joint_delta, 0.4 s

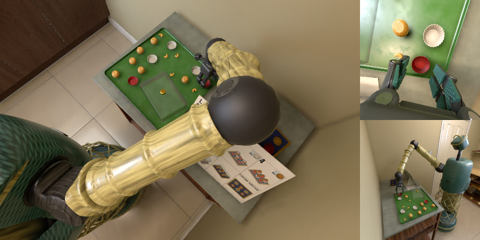R joints 141 34 8 105 132 44 -41, 716 -402 63, 0 0 -100, 89 -46 0, 60. Torso joints 598. Base. Camera 225 -447 930, 27 8 -96, 42 -91 4

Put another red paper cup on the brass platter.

R492501500501496490505500
